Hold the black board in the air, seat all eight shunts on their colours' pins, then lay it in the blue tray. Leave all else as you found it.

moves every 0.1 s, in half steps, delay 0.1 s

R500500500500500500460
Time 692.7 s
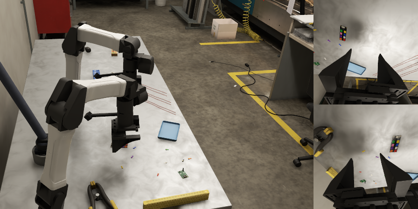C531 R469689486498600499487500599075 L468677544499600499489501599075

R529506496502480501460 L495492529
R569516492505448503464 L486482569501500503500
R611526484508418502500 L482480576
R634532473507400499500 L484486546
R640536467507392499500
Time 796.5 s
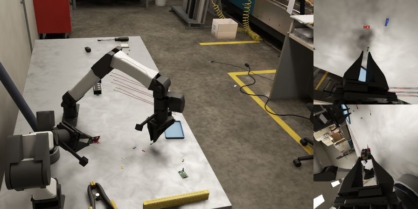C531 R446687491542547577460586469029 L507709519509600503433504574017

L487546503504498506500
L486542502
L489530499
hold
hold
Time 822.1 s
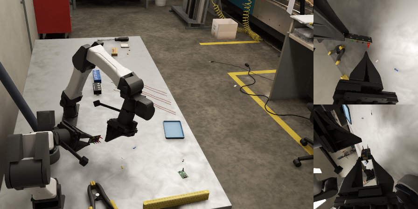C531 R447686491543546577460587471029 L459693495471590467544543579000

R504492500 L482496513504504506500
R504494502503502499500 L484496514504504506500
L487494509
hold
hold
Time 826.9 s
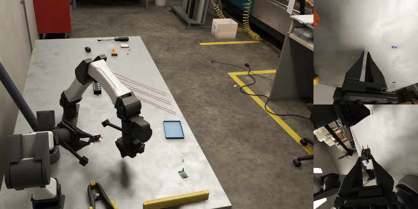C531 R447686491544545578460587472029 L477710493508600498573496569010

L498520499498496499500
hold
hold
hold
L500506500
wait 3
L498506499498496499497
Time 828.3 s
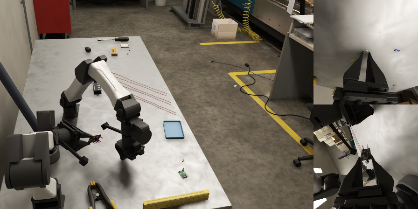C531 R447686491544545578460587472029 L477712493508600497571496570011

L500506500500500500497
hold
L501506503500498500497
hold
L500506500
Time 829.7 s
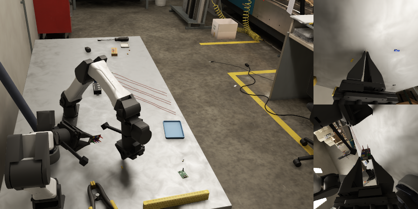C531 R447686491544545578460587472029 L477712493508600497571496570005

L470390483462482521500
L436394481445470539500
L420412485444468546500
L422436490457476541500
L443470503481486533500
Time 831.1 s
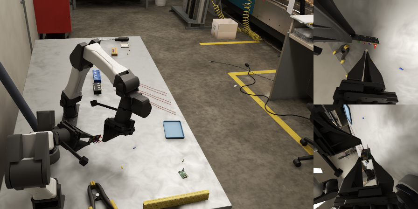C531 R447686491544545578460587472029 L458690492474589463546545577004

L488500519509498504500
L487500522511498505500
L487500522511498505500
hold
hold
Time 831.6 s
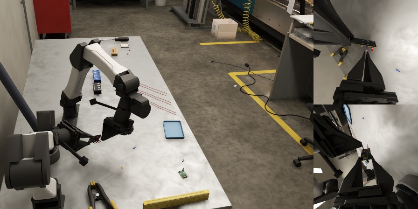C531 R447686491544545578460587472029 L456690494472590468545542579004

hold
L496498509
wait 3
R507500495497502496500 L495498506504498502500
L496498504
R504500496497500496500 L498498504502496501500
hold
hold
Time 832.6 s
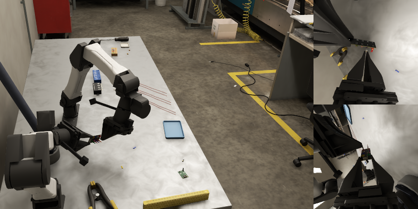C531 R447686491544546577461587471029 L456690494472590468544542579004

R504500496499502497500
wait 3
L494496508503500504500
R504502496500502500500 L490496511
R505502494498502499500 L488496510504500504500
R509502491499504497500 L486496511506500505500
R515506483496510496500 L477492520508500511500
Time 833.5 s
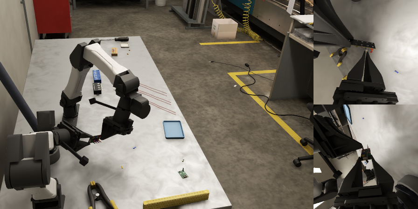C531 R447686491544546577461587471029 L455690495470590469544542580004

R524510474491514491500 L466488528513500515500
R534514463487520487500 L452484534516502521500
R544518453483524485500 L440480544521500529500
R549520446481526484500 L433478549522500531500
R551520443479528483500 L432476551524502532500
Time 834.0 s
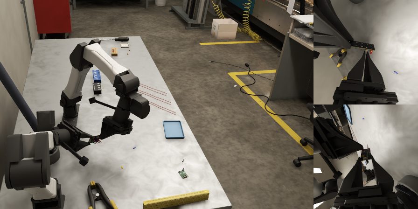C531 R448686491545546577461587471029 L454690495468590470543542580004

R552522441 L432478551
R548520444 L436478548
R537516458484520487500 L452484538518500522500
R524510474491512491500 L469490527513500515500
R514506485496508496500 L483494516507500508500
R505502494498504499500 L491496509504500502500
R504502496498502499500 L492496507
L494496508
hold
hold
R519508480492510494500 L479492516509500509500
R532514467487518489500 L462488526513502515500
R543518454483522485500 L449482539516502521500
R550520445479528483500 L435478550521502526500
R553522439479530480500 L431476553522502527500
R556524436477532479500 L428476555524502528500
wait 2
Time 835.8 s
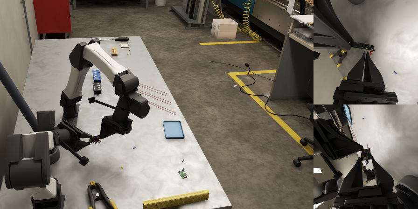C531 R448686491545546577461587471029 L453690496469590470543542580004

R557522435
R554522437479530480500 L431476553524502528500
R541516453483522485500 L451482540519500521500
R529512470489516490500 L471490526512500513500
R518508482494510495500 L486494515506500505500
R510502489497506496500 L495496506502500501500
R509502491497504496500 L497496505
R509502491 L496496504502500501500
hold
hold
L497496505502500501510
L496496504502500501506
hold
hold
L497496505
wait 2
L517494497501500498500
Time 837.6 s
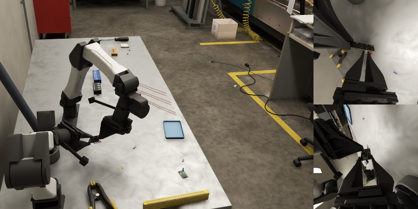C531 R447686491544546577461587471029 L454690496470590469543542580010

L537490494
L551492496
L552500512
L532502556504500500500
L510500601503500499500
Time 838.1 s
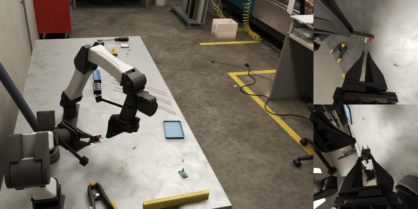C531 R447686491544546577461587471029 L463688496471590468544542580010

L490498636504502502500
L482490643504502502500
L485488624
L490492596503500499500
L506500550511494501500
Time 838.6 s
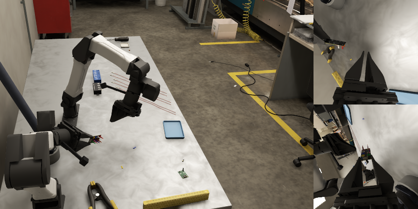C531 R447686491544546577461587471029 L462688525469590470543541580010

L521506511520482501500
L536512487530462499500
L545520473538440496500
L563528458544422493500
L582530447544408488500
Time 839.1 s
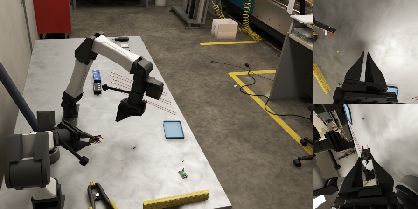C531 R447686491545546577461587471029 L469691525478596482515521597010

L586532444540402482500
L574532450534402477500
L557530457522410473500
L544528466514422471500
L527534478505446476500
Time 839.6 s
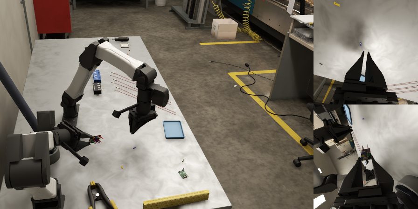C531 R447686491545546577461587471029 L486698513502600502435500576010

L514536489501468480500
L506548496501486489500
L501560498504494497500
L498546499
hold
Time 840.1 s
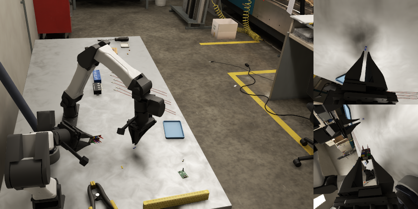C531 R447686491545546577461587471029 L488709512509600504425504566010

L496520503503500504500
hold
hold
hold
hold
L496522503501500503510
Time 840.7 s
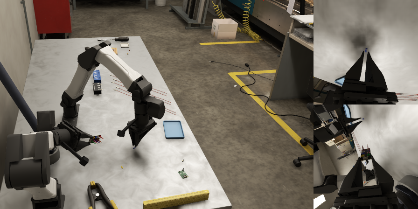C531 R447686491545546577461587471029 L488710512508600504425503566010

L495532502
L492536498500502504500
L493532501
L492526498
L493526501500500504500
hold
L492526498
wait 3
L492526498500500504486
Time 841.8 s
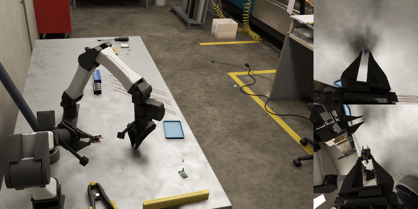C531 R447686491545546577461587471029 L488713512508600504425504566020

hold
hold
L496526498498500504497
hold
hold
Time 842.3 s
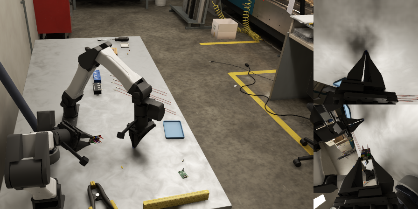C531 R447686491545546577461587471029 L487713512507600504425503566004

L496526496498500504505
hold
hold
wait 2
L505474494497500496500
L510428489493504492500
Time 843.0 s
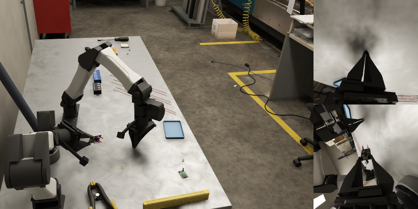C531 R447686491545546577461587471029 L487712512507600504425503566004

L504408479487516489500
L492412462480536490500
L475424452474558494500
L460436442470576496500
L443456436470592501500
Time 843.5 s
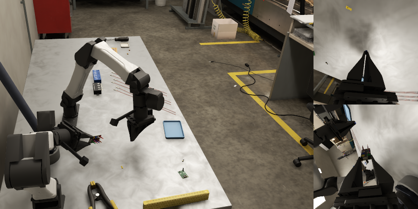C531 R447686491545546577461587471029 L484699506508599490446513583004

L433470433470600503500
L428474433468604502500
L431478437467600499500
L432484444470588498500
L436488454474572498500
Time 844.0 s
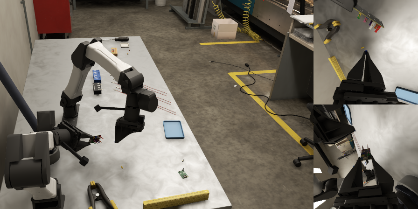C531 R447686491545546577461587471029 L467691490488592462530540587004

L442486473484548501500
L448486492494526504500
L467490508503510508500
L480496517507504513500
L487496513
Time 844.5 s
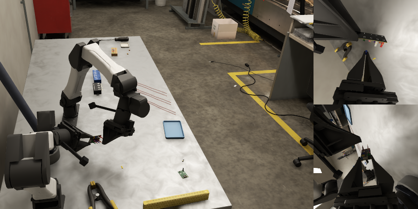C531 R447686491545546577461587471029 L458690488478590461546544577004

hold
hold
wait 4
L495496506503500504500
L487494513506500505500
L486494515506500505500
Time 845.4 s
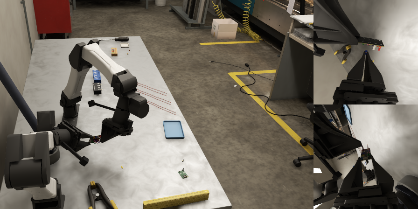C531 R447686491545546577461587471029 L456689490474590464545544578004

L488494514506500505500
L492494512
hold
hold
L498496504
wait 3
L500496504501502498500
L501498503499502497500
L503498504499502497500
hold
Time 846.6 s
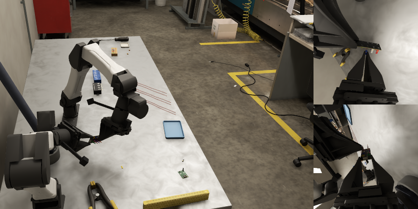C531 R447686491545546577461587471029 L455689492471590467545543579004

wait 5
L496496507502500501500
L493496510504500502500
R509502491 L490494511504500502500
R511504487497506496500 L489494513504500504500
R519506480494510495500 L479492521509502509500
R528510471489514490500 L468488529513502515500
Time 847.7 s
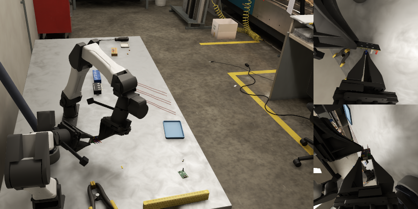C531 R448686491545546577461587471029 L453689492470590468544543579004

R535516462486520488500 L455484536517500520500
R542518452483524485500 L444480546521502526500
R547520445479526483500 L437478549521502529500
R549522442478528482500 L434478552523502530500
R550524440 L434478552
R546522443479526483500 L437478549
R536518455484520487500 L454484539519502521500
R523512471488514492500 L470490528512500513500
R513508482494508495500 L485494517506500505500
R507504490497504496500 L493496510504500502500
R506504492 L496496509502500501500
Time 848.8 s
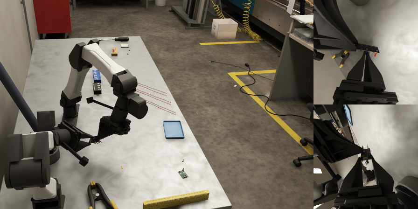C531 R448686491545546577461587471029 L453688493469590469543543579004

R509504491496504498500 L494496508
R509504491
hold
hold
L494496508502500501510
L494496508502500501506
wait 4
L519494498
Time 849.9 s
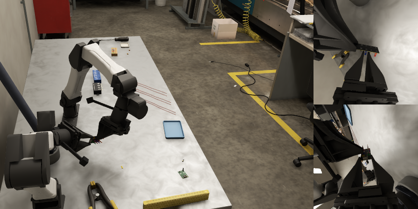C531 R448686491545546577461587471029 L453689493469590469543542580010

L547492492501500498500
L582494496
L601502508505498498500
L577518507515490501500
L539532497529476501500
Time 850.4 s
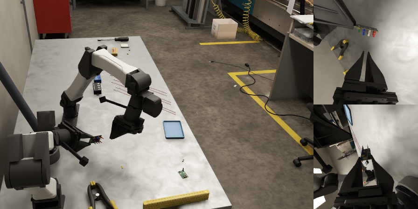C531 R448686491545546577461587471029 L469687492471591470542540581010

L513550488546448498500
L510562476557422488500
L517568462555406476500
L525564454544404466500
L529544456524422465500
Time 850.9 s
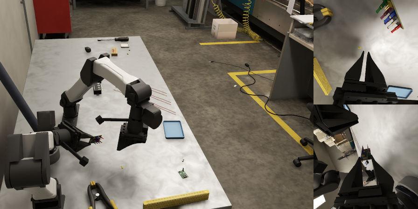C531 R448686491545546577461587471029 L473697486492599493491506599010

L527530464509444469500
L514552480504470482500
L502570496504490496500
L500552500
hold
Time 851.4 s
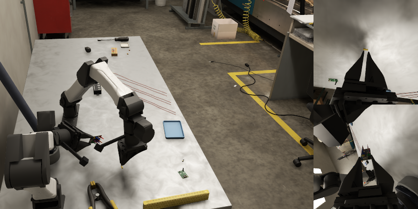C531 R448686491545546577461587471029 L477709481508600502459501591010

L498518499
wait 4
L499516502500500500519
L502518501498498499500
L496528503501500503500
L495534502503500504500
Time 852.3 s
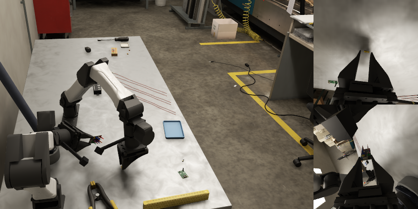C531 R448686491545546577461587471029 L477712481509600501459503591029

L495532502
L497532505
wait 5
L496532503503498504482
hold
hold
L496532503503500504497
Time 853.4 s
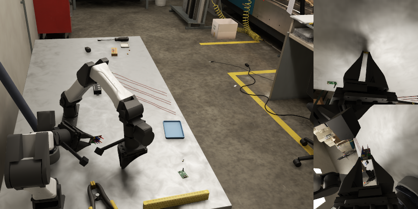C531 R448686491545546577461587471029 L477712481509600501459502591014

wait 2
L503492495496502498500
L509462491492508494500
L521470502496524496500
L531486513498542499500
L545494522499560502500
L546502529504576502500
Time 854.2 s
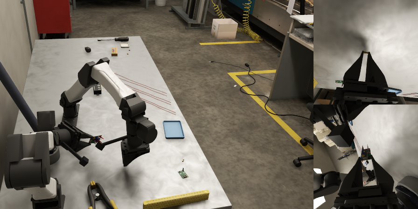C531 R448686491545546577461587471029 L482709483510599498484504599013

L539510533509590504500
L525516530511598505500
L507514517511604505500
L493506501509604504500
L482492487506598501500
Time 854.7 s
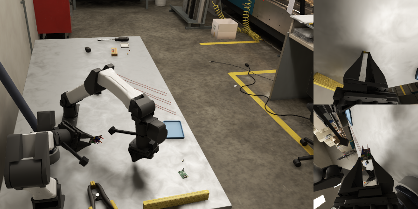C531 R448686491545546577461587471029 L488710488508600498563497578013

L468482475503590499500
L456484467500574500500
L450490466500558500500
L453508468501536503500
L461524471503518504500
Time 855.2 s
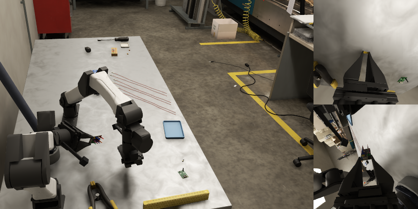C531 R448686491545546577461587471029 L480710483505600498594496534013

L476530481
L487538491
L489536499
R500500500500500500500 L498500499500500500500
hold
L500502500
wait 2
L497496496496500498500
L496490494495502497500
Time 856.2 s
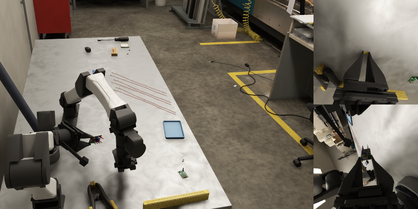C531 R448686491545546577461587471029 L477712480506600497595495530013

L496492496495502497500
L495496497
hold
hold
L495496497498502499500
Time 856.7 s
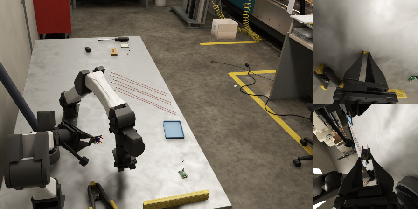C531 R448686491545546577461587471029 L477712480507600495595495530013

hold
hold
L493496496498502499511
hold
hold
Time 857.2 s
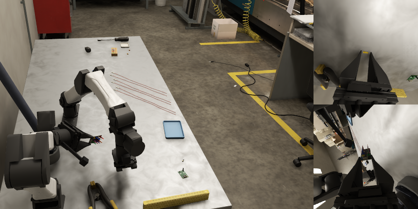C531 R448686491545546577461587471029 L477712480508600495595494530024

hold
L493496496
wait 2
L497488496500500500500
L504482500500496500500
L520482510500484500500
L532494521500470500500
L547506539500448500500
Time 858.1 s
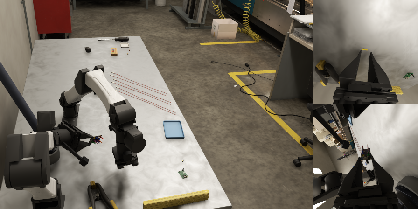C531 R448686491545546577461587471029 L480708481509600495592494538024

L552512548502430501500
L547514546502414501500
L532512529499406502500
L505498503496402500500
L482486478492402498500
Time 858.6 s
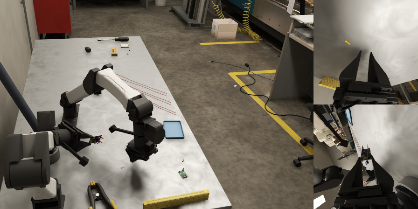C531 R448686491545546577461587471029 L487709488510599499545497589024

L456488462490404497500
L437488460492408498500
L458484472493420496500
L492482489492434494500
L507484499495460493500
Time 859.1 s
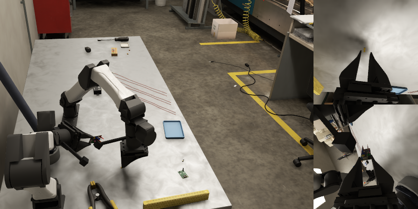C531 R448686491545546577461587471029 L478710482509600502478500598024

hold
hold
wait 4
L498514499500502500496
L490538497502506505500
L492544498502506505500
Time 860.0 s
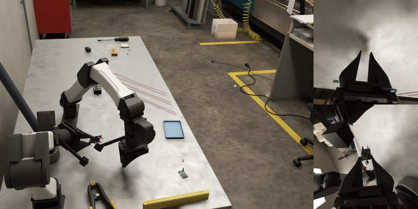C531 R448686491545546577461587471029 L477710481509600502469501595021

L494544499502506505500
hold
hold
L490534502
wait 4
L492534503504502506485
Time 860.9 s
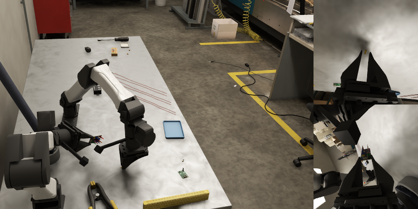C531 R448686491545546577461587471029 L477712481509600501471502596020

hold
hold
hold
hold
L490534506504502506497
hold
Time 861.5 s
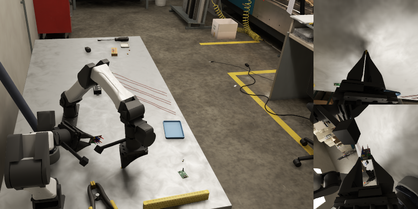C531 R448686491545546577461587471029 L478712480509600500471502596004

hold
L496478498500502500505
L503426495494504495500
L504400491485518499500
L497396487475538505500
L485400486463562511500
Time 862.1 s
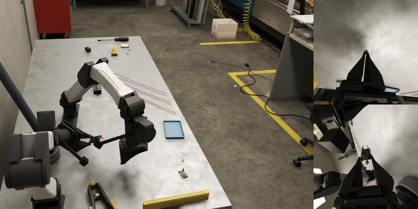C531 R448686491545546577461587471029 L477704481506600497479505598004

L475410492453578513500
L466426496451584509500
L460444500451578505500
L445460502458562499500
L439472505469542496500
